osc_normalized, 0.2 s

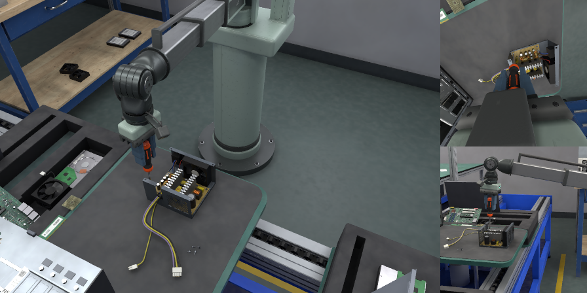R 994 186 188, 6 0 -100, -99 13 -6, 27. Camera 1458 640 855, -62 -32 -72, -46 89 -1

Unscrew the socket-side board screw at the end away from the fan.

[0.000, 0.000, -0.002, 0.043, -0.004, -0.665, 0.99]
